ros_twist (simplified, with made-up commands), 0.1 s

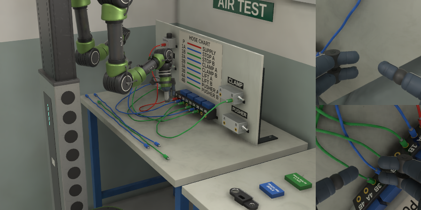R 429 -66 967, 38 24 -89, 57 70 43, 24, tips 0 -21 130, 12 20 130, -12 20 130. L 389 431 982, 20 -22 -96, -63 71 -29, 24, tips 0 21 129, 12 -20 130, -12 -20 130. Base. Camera -681 -2018 1776, 44 83 -35, 88 -47 -1

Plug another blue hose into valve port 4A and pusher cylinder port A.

right_twist: {linear: {x: -0.079, y: -0.067, z: -0.018}, angular: {x: 0.13, y: 0.05, z: -0.66}}
right_gripper: {position: 0.024}
right_thumb: {thumb_x: 0.000, thumb_y: 0.000, thumb_z: 0.000}
right_index: {index_x: 0.000, index_y: 0.000, index_z: 0.000}
right_middle: {middle_x: 0.000, middle_y: 0.000, middle_z: 0.000}
left_twist: {linear: {x: -0.114, y: 0.018, z: -0.022}, angular: {x: 0.13, y: 0.09, z: 0.66}}
left_gripper: {position: 0.024}
left_thumb: {thumb_x: 0.000, thumb_y: 0.000, thumb_z: 0.000}
left_index: {index_x: 0.000, index_y: 0.000, index_z: 0.000}
left_middle: {middle_x: 0.000, middle_y: 0.000, middle_z: 0.000}
cmd_vel: {linear: {x: 0.000, y: 0.000}, angular: {z: 0.00}}
